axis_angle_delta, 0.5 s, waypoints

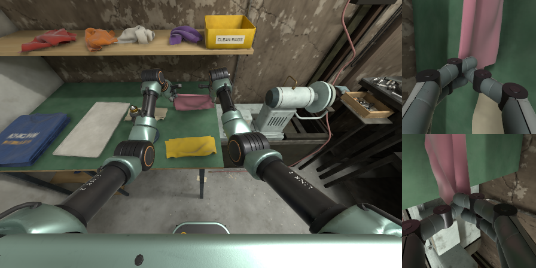R 795 -67 916, 62 1 -78, 78 -1 62, 0, tips 0 -15 142, 12 -10 141, -12 -3 143. L 783 156 913, 59 -16 -79, -81 -5 -59, 0, tips 0 2 144, 12 2 146, -12 -8 144. Base. Head 0 52. Camera 131 1 1385, 62 0 -79, 0 -100 0

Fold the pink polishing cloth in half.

right position: -1.6 -0.2 -3.3; rotation: 0.59 0.78 0.22 2.4; thumb: 0.0 1.0 -0.4; index: 0.0 -0.4 -0.3; middle: 0.0 -0.8 -0.4
left position: -1.6 0.0 -2.9; rotation: -0.72 0.15 -0.67 0.7; gripper: 0.0; thumb: 0.0 -1.7 -1.1; index: 0.0 1.4 -0.8; middle: 0.0 1.0 -0.5
